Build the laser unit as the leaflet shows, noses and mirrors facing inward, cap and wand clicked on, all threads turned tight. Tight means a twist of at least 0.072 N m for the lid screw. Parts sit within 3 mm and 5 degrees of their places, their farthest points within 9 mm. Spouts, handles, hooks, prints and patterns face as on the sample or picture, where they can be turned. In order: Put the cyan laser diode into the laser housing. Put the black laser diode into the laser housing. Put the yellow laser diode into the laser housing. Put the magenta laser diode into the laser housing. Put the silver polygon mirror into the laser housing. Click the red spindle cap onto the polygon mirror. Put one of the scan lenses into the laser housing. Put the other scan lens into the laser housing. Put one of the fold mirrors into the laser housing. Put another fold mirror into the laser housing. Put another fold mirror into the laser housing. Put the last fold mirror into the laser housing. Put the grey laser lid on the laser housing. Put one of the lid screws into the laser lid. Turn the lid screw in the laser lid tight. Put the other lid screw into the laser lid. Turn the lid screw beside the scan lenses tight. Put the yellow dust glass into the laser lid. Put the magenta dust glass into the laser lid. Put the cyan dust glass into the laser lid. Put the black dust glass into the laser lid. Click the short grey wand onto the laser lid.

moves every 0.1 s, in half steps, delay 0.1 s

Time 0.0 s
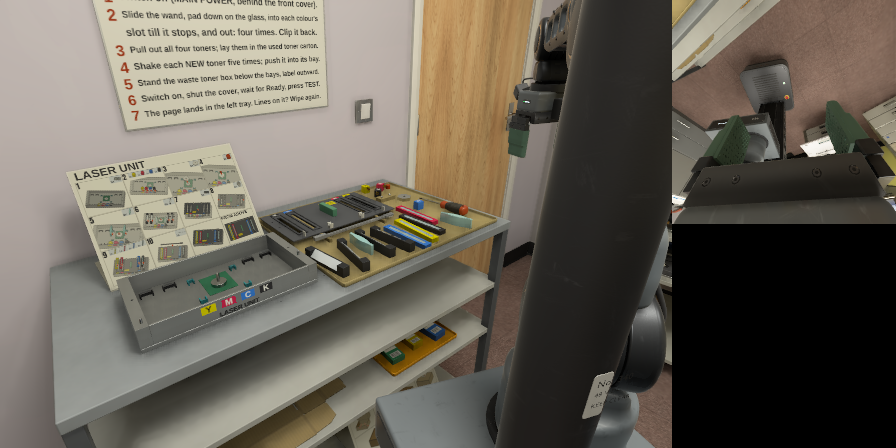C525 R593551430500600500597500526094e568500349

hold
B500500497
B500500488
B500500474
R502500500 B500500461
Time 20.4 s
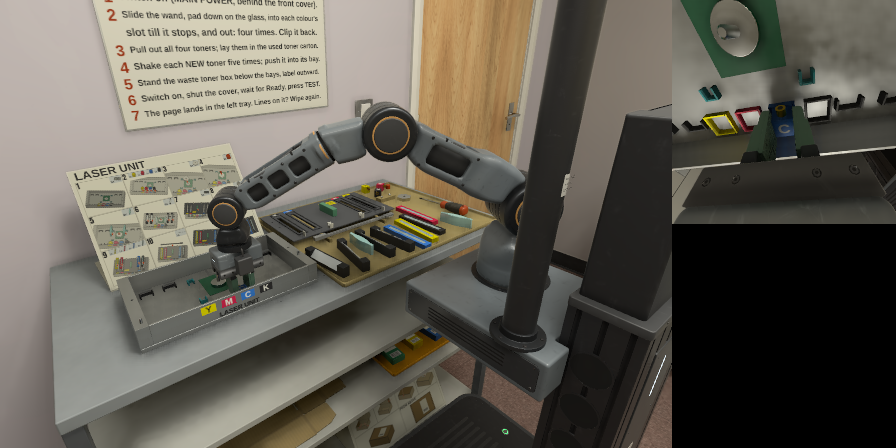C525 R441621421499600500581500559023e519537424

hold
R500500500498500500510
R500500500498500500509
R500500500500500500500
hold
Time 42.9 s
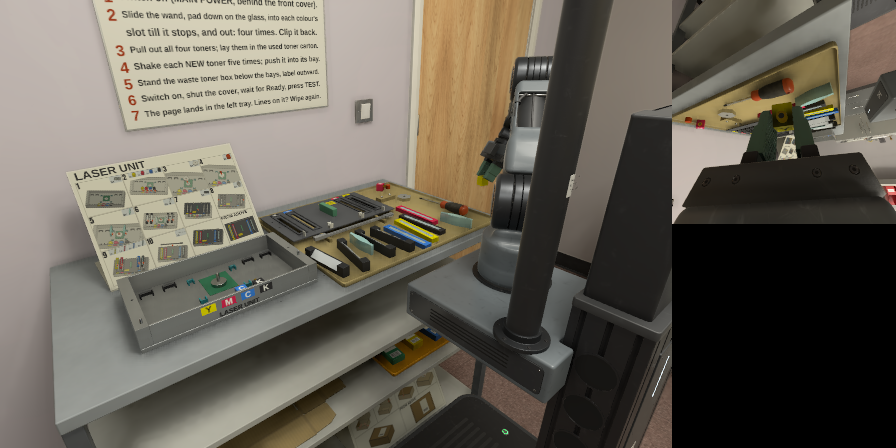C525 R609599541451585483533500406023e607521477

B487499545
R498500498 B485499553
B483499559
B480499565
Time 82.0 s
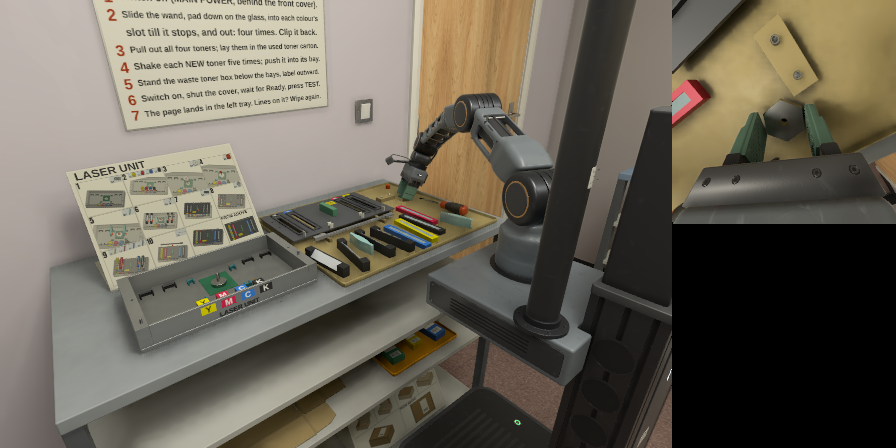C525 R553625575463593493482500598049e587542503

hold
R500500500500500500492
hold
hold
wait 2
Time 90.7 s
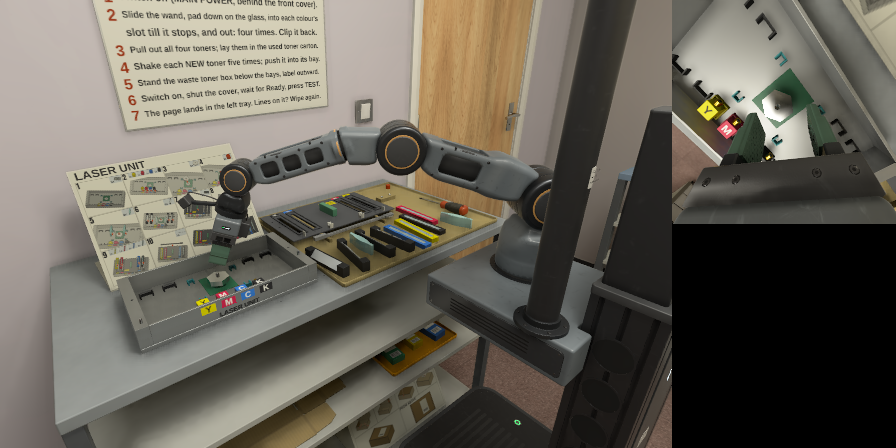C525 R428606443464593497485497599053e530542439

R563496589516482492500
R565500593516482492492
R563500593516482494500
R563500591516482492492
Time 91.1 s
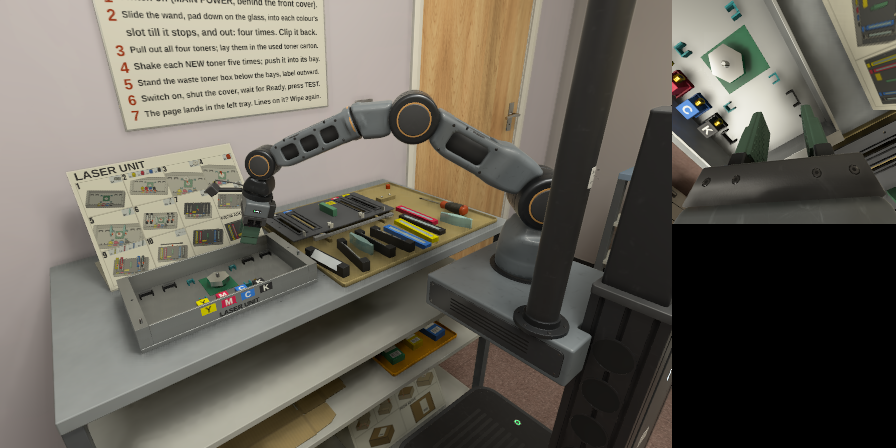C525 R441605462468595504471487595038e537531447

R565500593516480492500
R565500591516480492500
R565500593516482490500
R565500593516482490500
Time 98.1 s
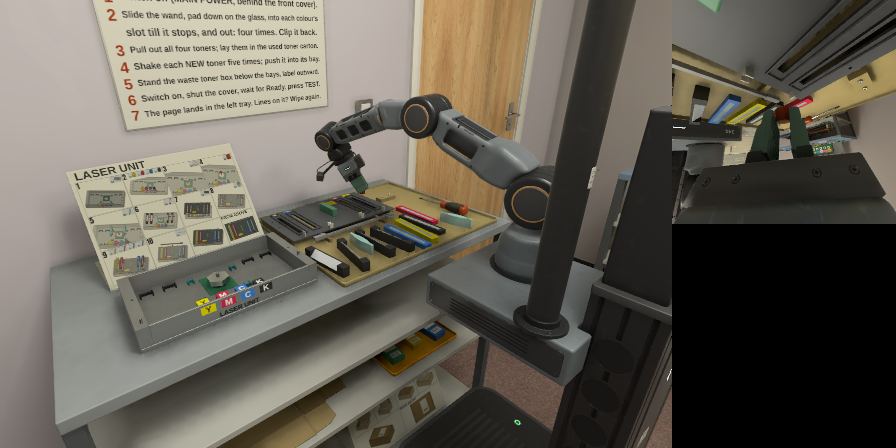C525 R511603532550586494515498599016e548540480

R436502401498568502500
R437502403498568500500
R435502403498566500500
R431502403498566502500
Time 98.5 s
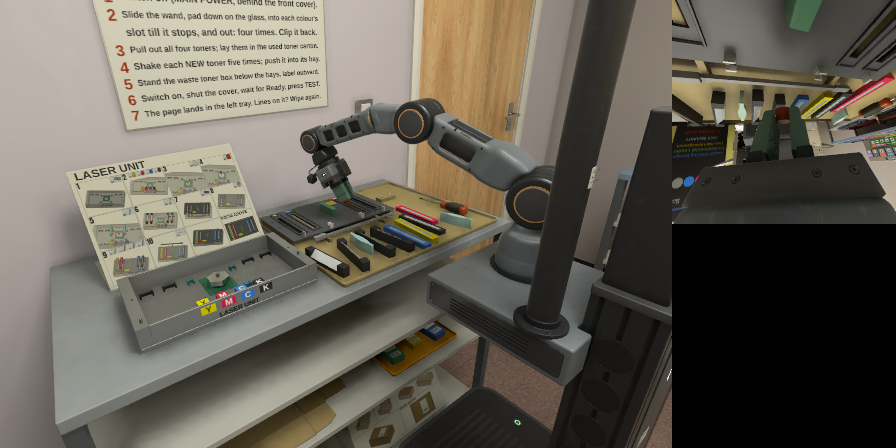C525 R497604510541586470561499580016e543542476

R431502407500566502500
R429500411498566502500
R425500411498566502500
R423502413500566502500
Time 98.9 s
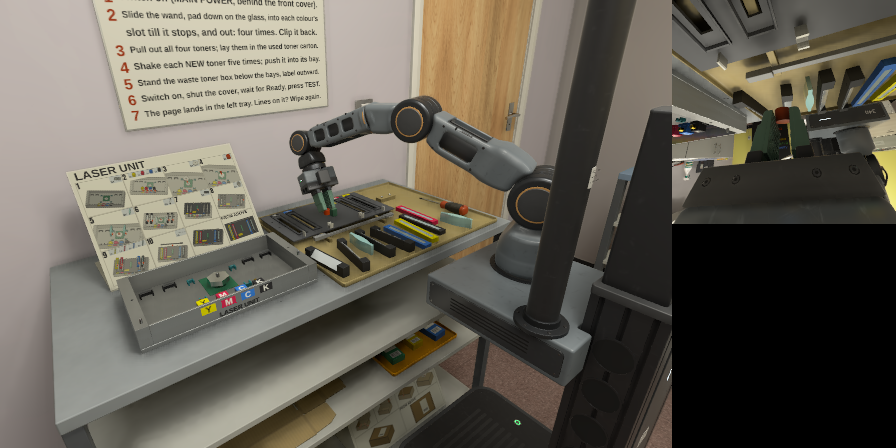C525 R482603490522586455591499542016e541539470

R421502415500568502500
R419502415498568502500
R417500417498568502500
R417500421500566502500
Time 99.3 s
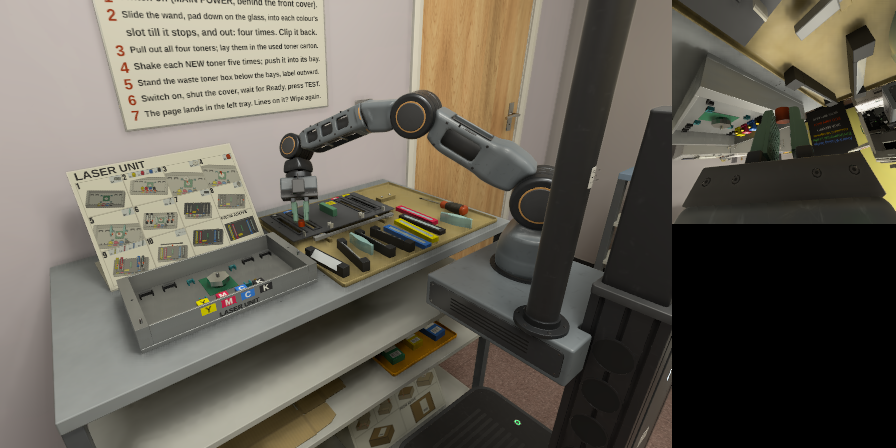C525 R465604472497586450600499493016e539535462

R415500423500566502500
R413500425500566502500
R413500427500566502500
R409500427500568502500
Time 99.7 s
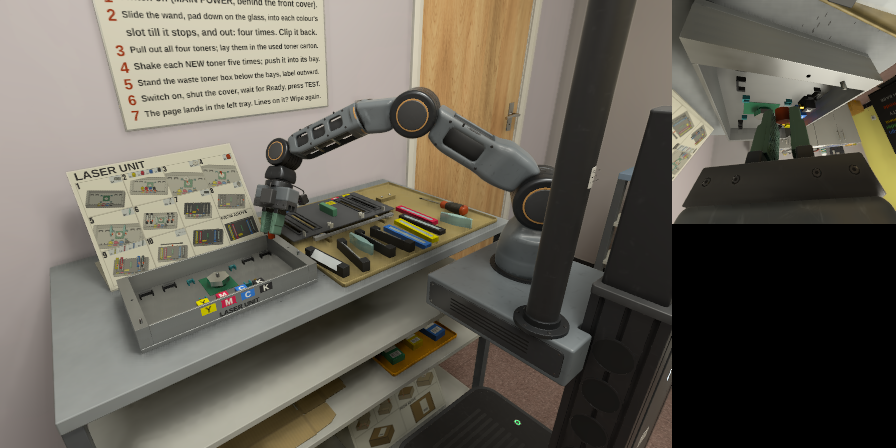C525 R447603455474587457585499447016e537534453

R409502429502568502500
R409504431502566502500
R419510439500558504500
R431520451498550506500
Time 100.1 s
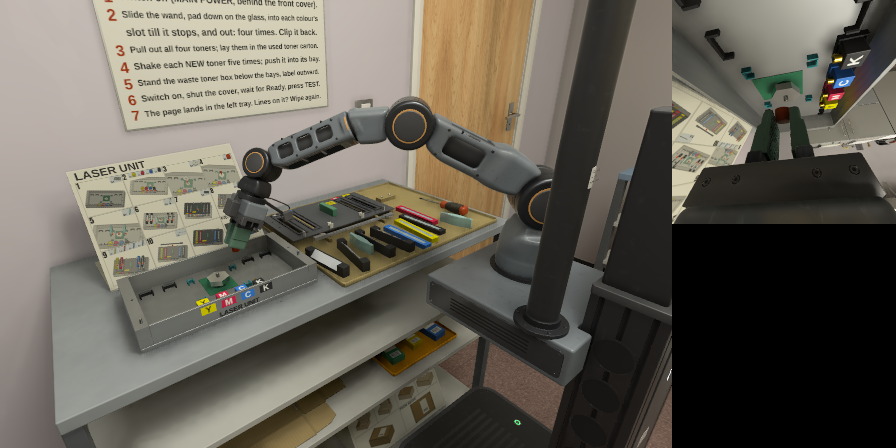C525 R429604441458587474551499414016e531540443

R454530469498534506500
R476536484500516504500
R490528494500506502500
R496514500
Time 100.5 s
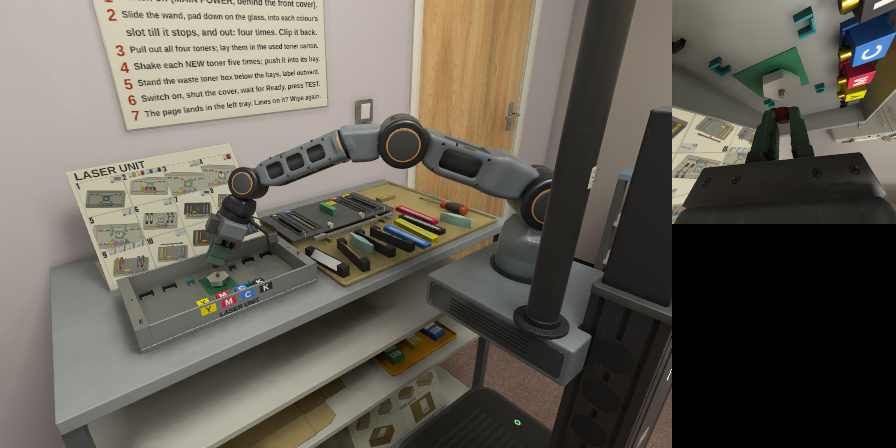C525 R422611436452586481536499407016e528546439

R500504500
hold
R500500500
hold
hold
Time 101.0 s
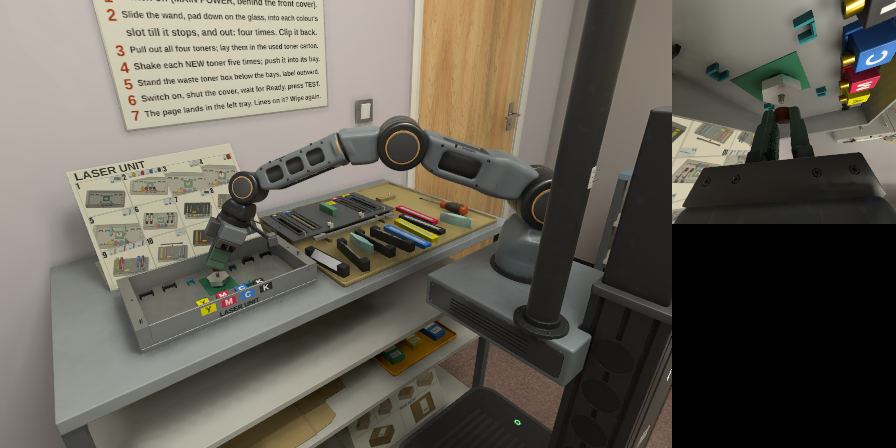C525 R422611436452585481536499407016e528546439

R500504500
R502510500
R502516500
R500518500
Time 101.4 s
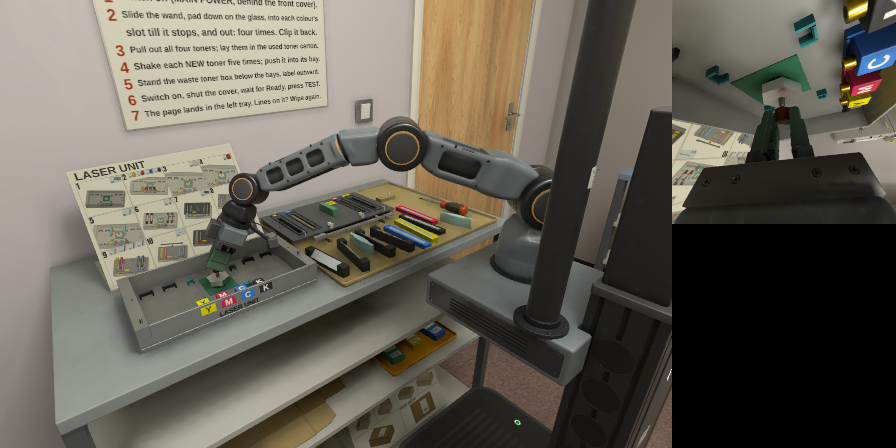C525 R422613436452585481536499407016e527547439

R500516500
R500512500
hold
hold
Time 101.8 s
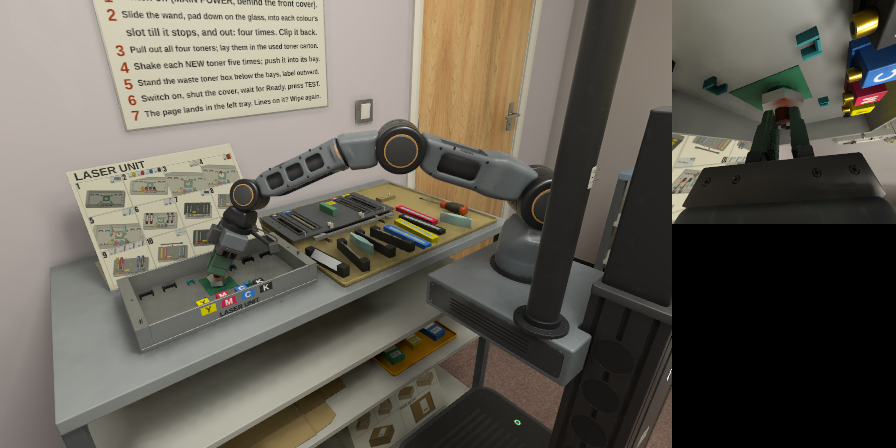C525 R422616436452585481536499407016e527548439

R498508500
R498514498
R496526498
R492538496
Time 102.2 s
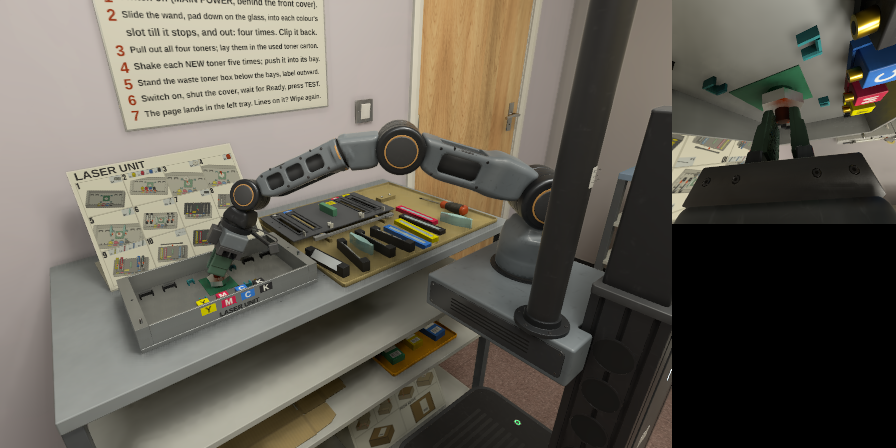C525 R422616436451585481536500407016e527549439

R492544496
R490546496
R490546496
hold
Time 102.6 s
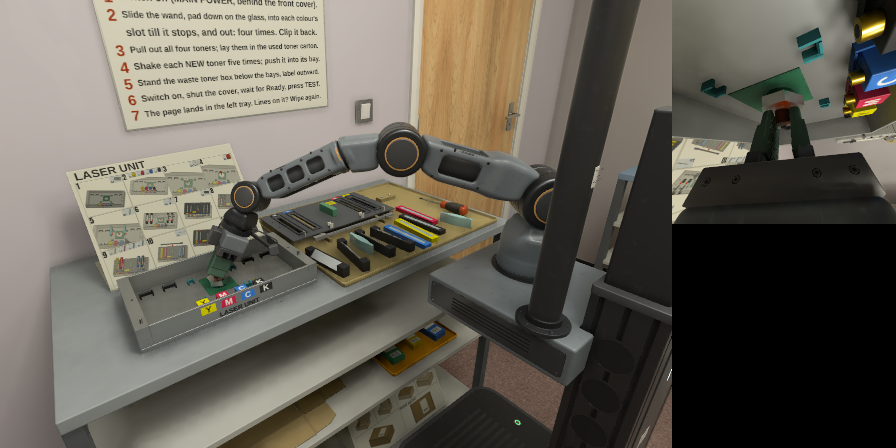C525 R422617436451585481536500407017e526550439

hold
R496528498
R498516500
R502506500
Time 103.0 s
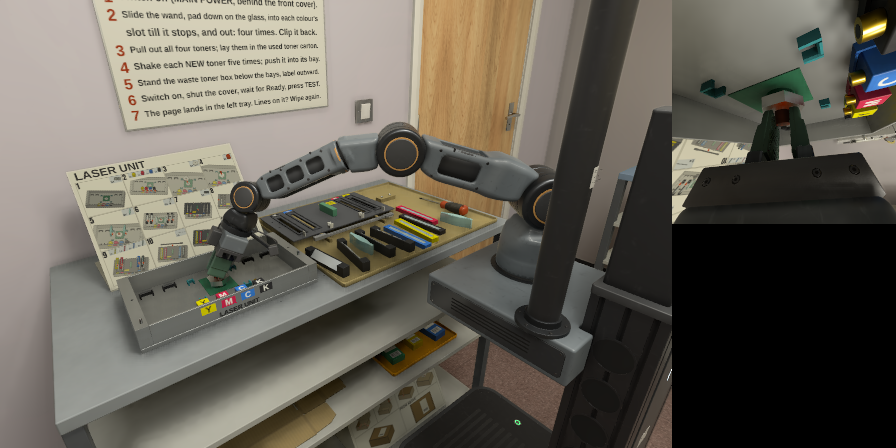C525 R422617436451585481536500407016e527549439

R504496500
R504494500
hold
hold
R504494500500500498510
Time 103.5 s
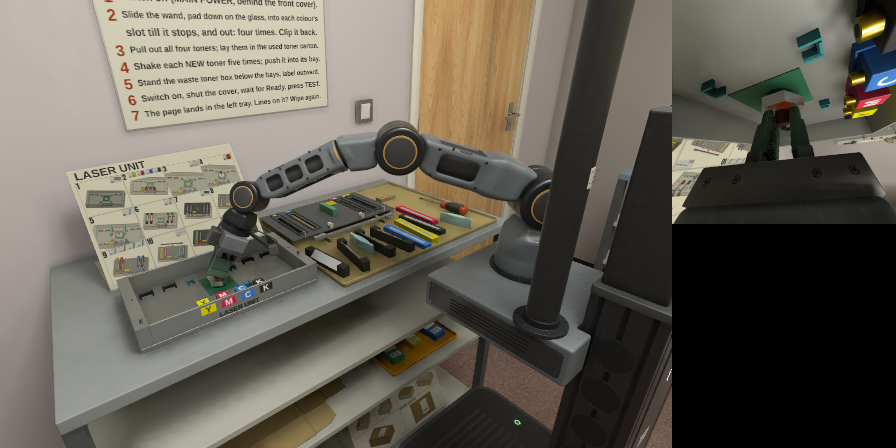C525 R422617436452585481536499407016e527548439

R504494500500500500506
R504494500500500500500
hold
hold
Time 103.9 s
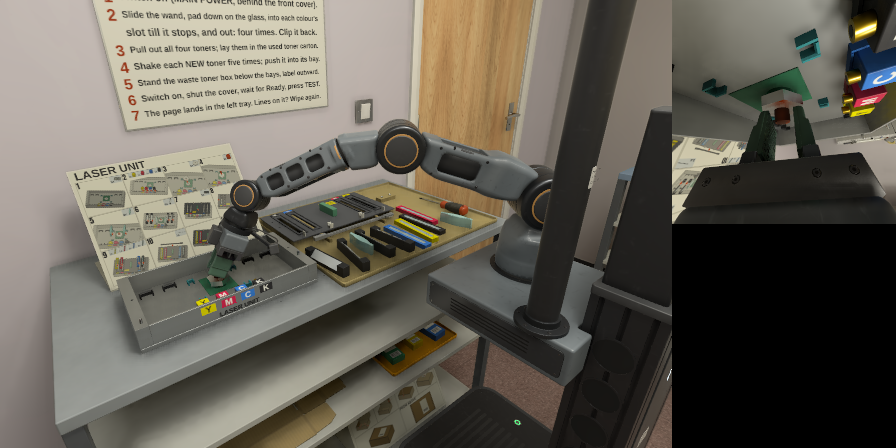C525 R423616436452585481536499407022e527548439

hold
hold
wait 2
R500484502
R502466502500500500508
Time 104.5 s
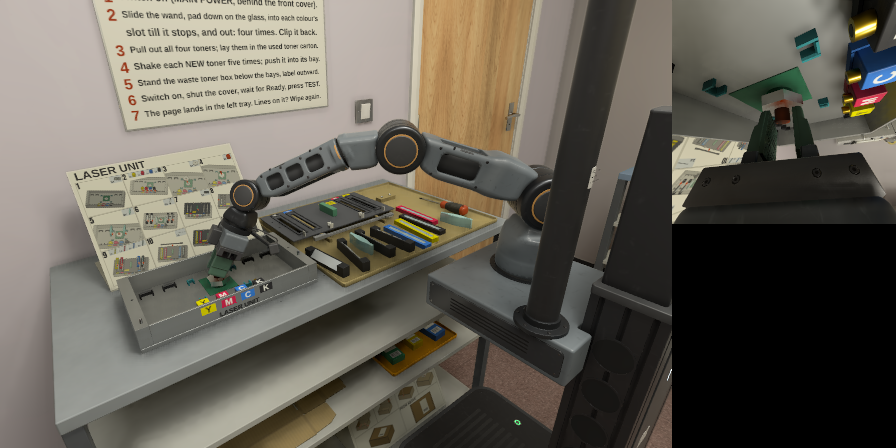C525 R422615436452586481536499407022e527547439

R516450508500502498500
R534448517498506496500
R560462531496510492500
R585482543496514488500
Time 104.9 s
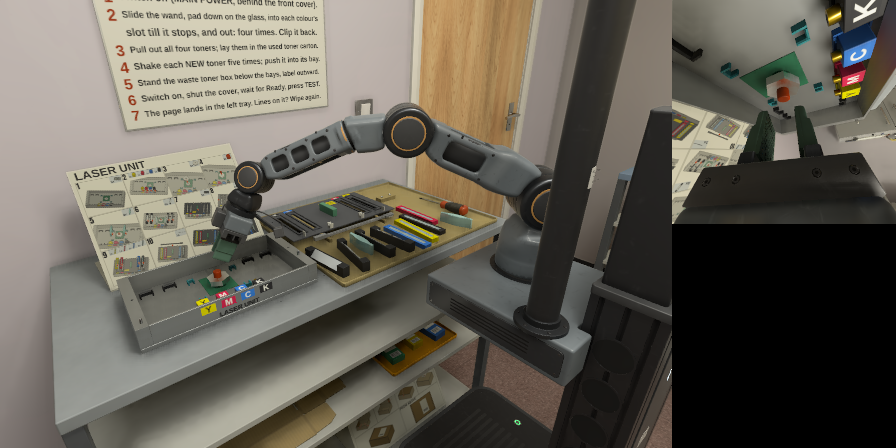C525 R430605440454587482532497405030e533536441

R597496549496516488500
R601502550496518488500
R605504552496518486500
R603502552496518486500
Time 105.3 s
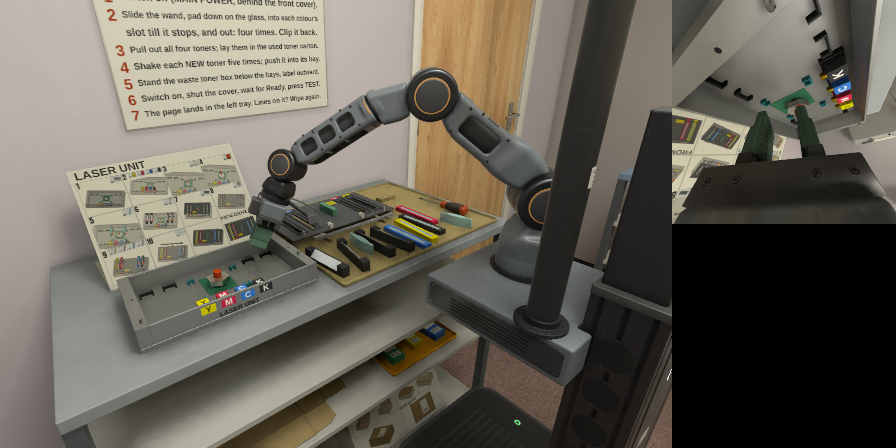C525 R451605451459590485518492402030e545521444

R603502552496518486500
R603504550496518486500
R605504552496518486500
R605502552498520486500
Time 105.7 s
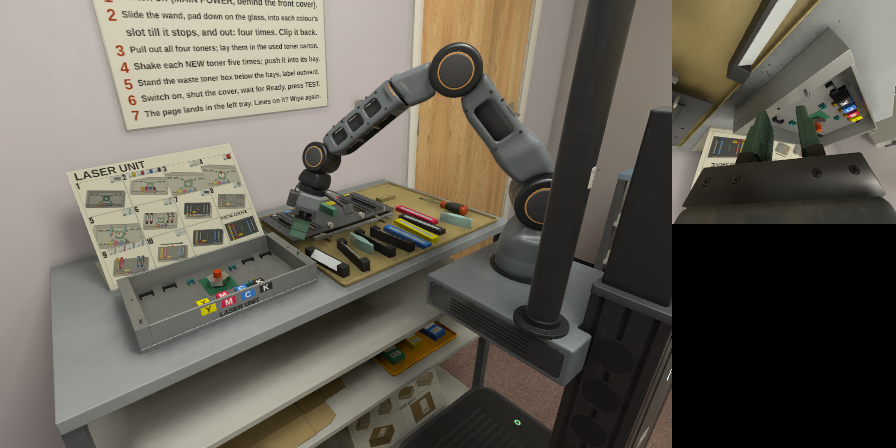C525 R474605462466593487504487401030e558511447

R603502552498520486500
R603504552498518488500
R603504552498518488500
R605502552498520486500
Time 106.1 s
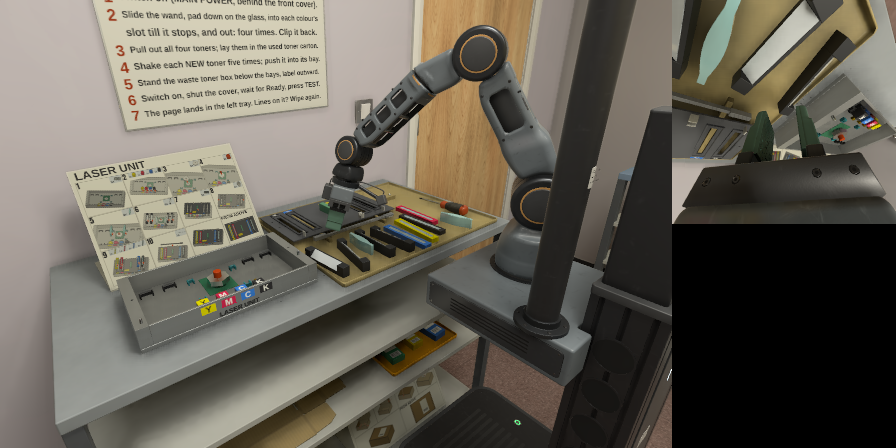C525 R496606473472595489489486402030e569505449

R605502552500520486500
R603502552500518488500
R603502552500518488500
R603502554500520488500
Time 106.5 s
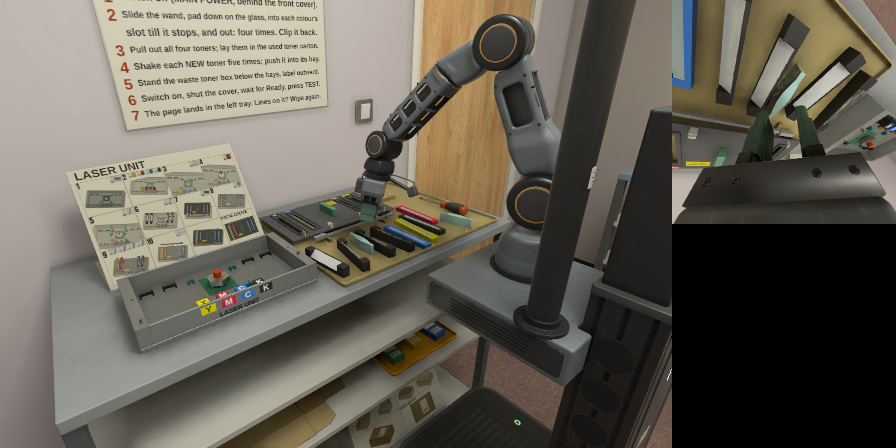C525 R519606484479597492473486405030e580502450

R603504552500520488500
R605504554502520488500
R601502552502520488500
R603502552502520488500
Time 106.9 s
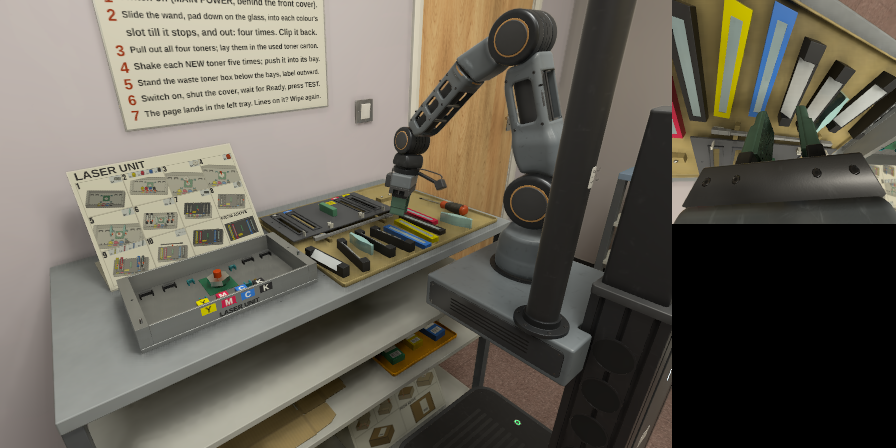C525 R541606496486599495458489410030e587500450

R605502554502520488500
R605502554502520488500
R605502554502520488500
R601502552504518488500
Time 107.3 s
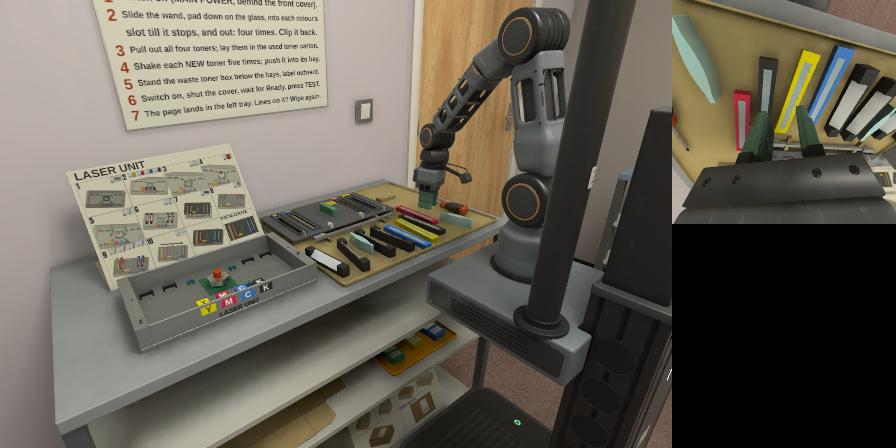C525 R564607507493600497444494417030e592500452

R593510549504518490500
R583522545504516490500
R558536531502510492500
R532544518502506496500
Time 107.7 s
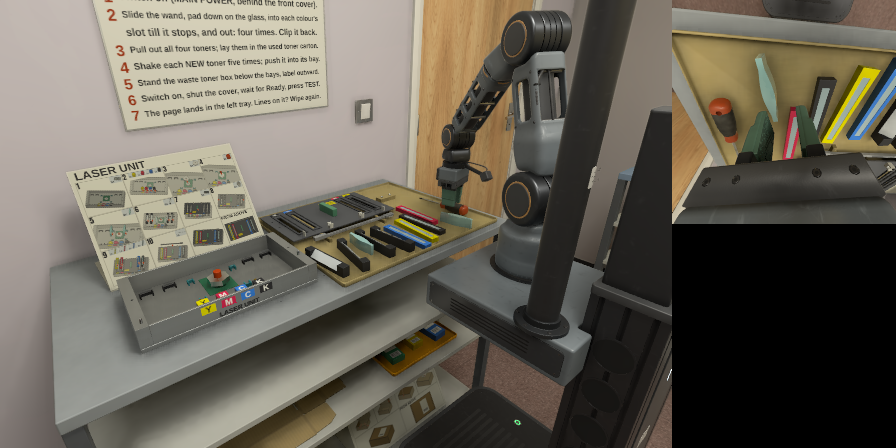C525 R581611516499600499435499424030e595501458

R512536508
R504518504
R500506502
hold
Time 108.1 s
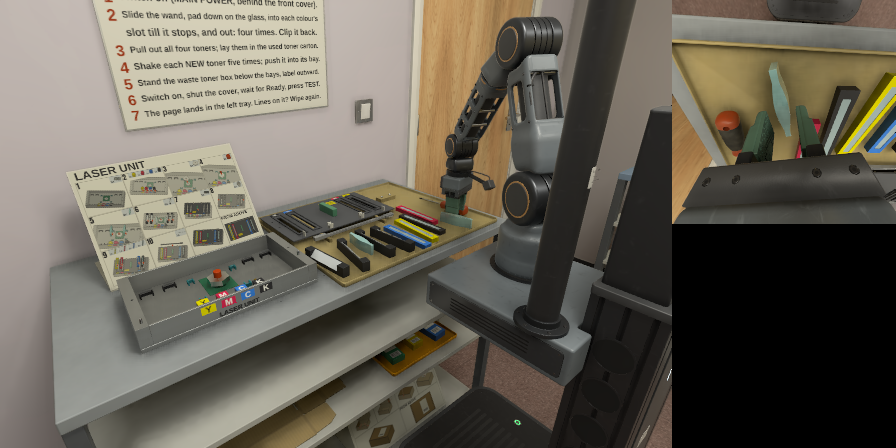C525 R582616517500600500434500425030e594503462

hold
R500500500
hold
R500506500
R500516500
R500528500
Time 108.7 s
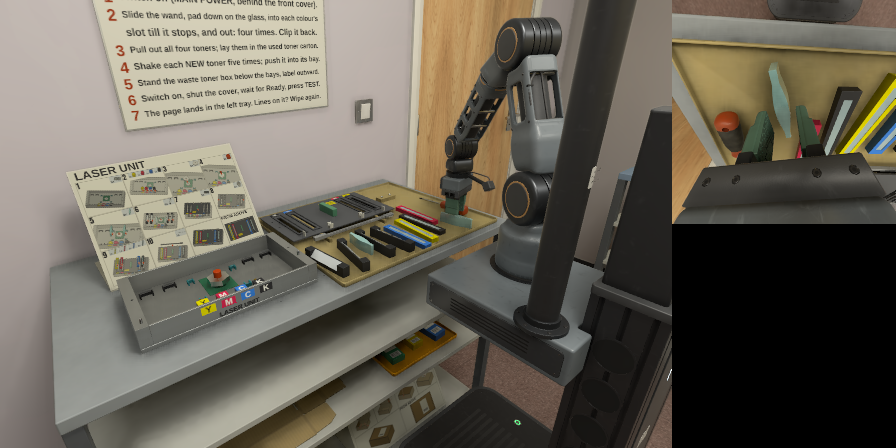C525 R582618517500600500434500425030e594503463

R500536500
R500532500
R500520500
R500508500
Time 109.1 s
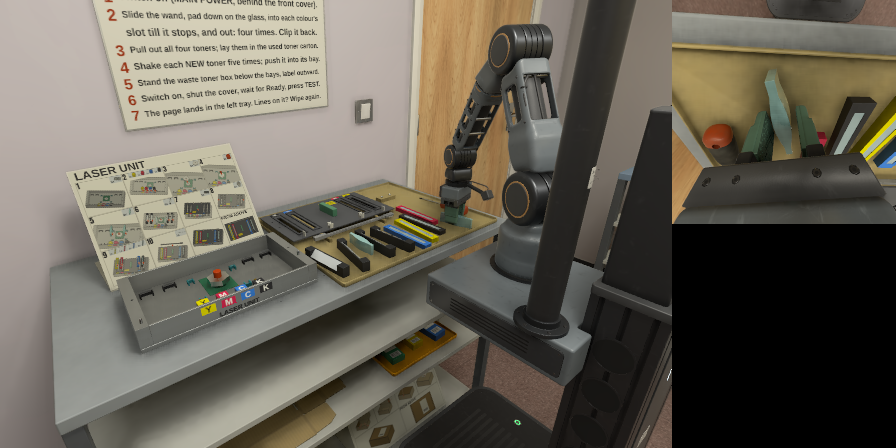C525 R582624517500600500434500425030e593506468

hold
hold
R500500500500500500492
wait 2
R500500500500500500492
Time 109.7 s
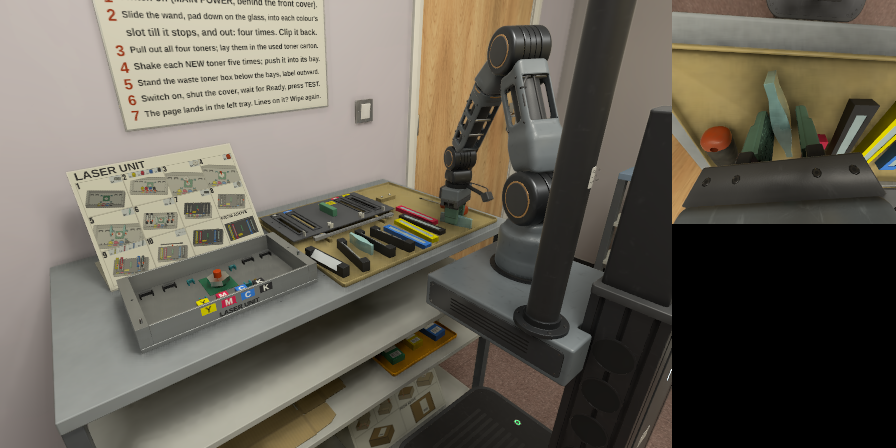C525 R582625517500600500434500425023e593506469

R500500500500500500492
R500500500500500500492
hold
R500500500500500500493
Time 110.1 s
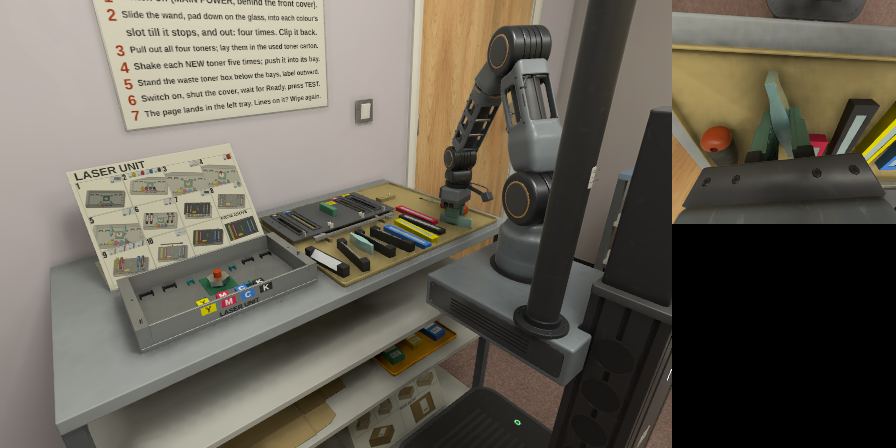C525 R582625517500600500434500425017e593506469

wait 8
R500490500
R500478500
R500454500
R500430500
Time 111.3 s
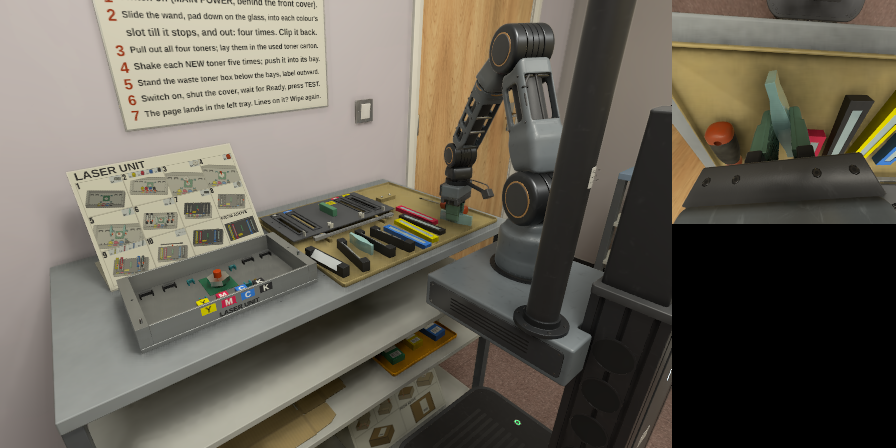C525 R582620517500600500434500425017e594504465

R500416500
R500420500
R500442502
R502466500
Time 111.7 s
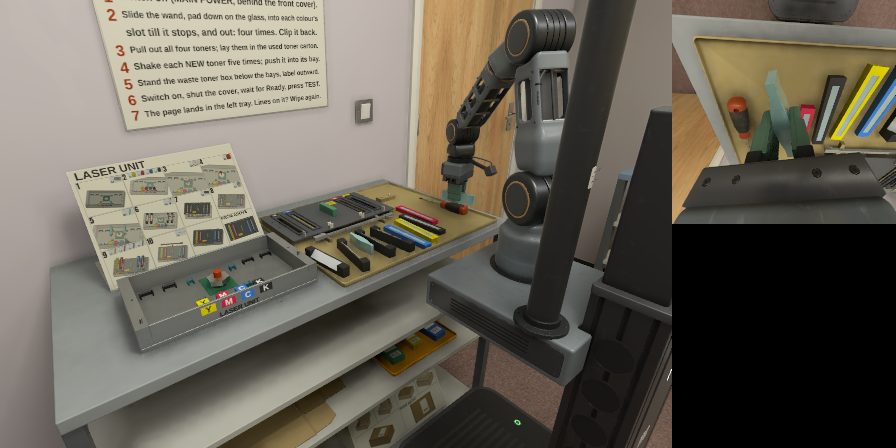C525 R582603517500600500434500425017e596500453

R500484500
hold
hold
hold
B499500503
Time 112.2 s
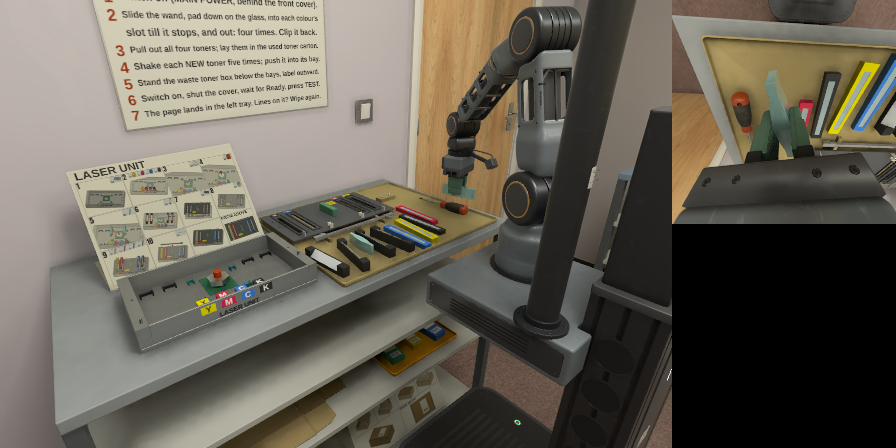C525 R582601517500600500434500425017e597499451

B495500510
B490500522
B486500534
B481499545
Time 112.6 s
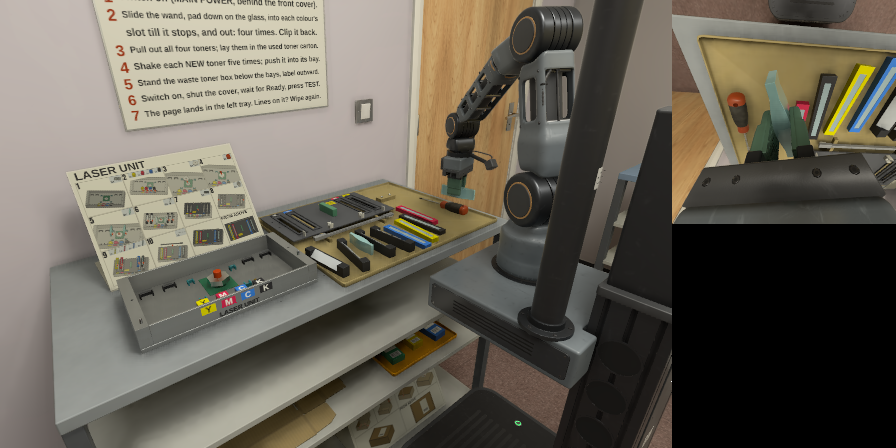C525 R580601513500600500437500422017e597499448

B477499554
R500500498 B473498561
B470498566
B468498571
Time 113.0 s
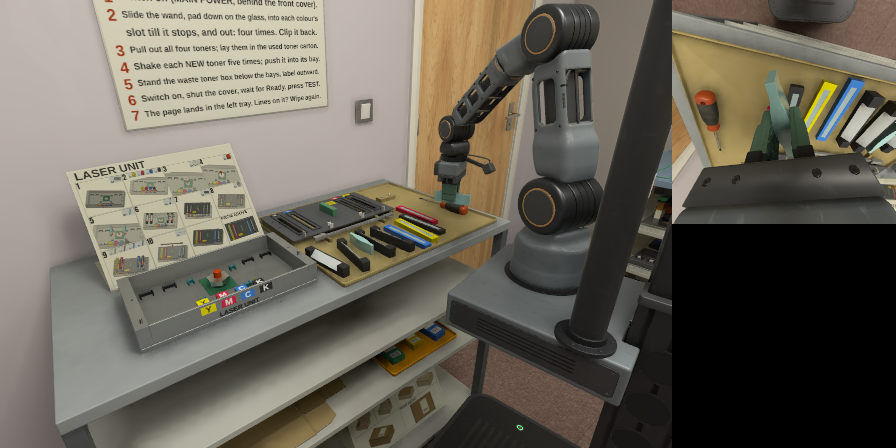C525 R571601499500600500452500412017e600499437

B466498575
B466497578
B466497578
B466497575
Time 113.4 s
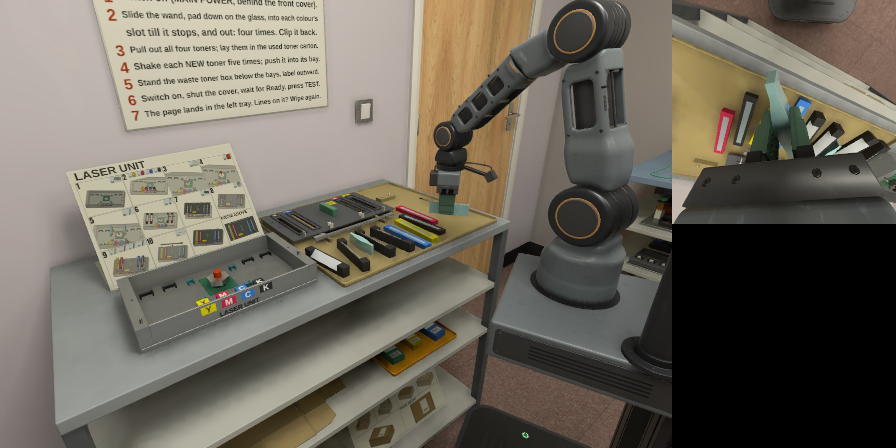C525 R564601477500600500473500404017e606499423

B467498570
B470498567
B473498561
B476498554
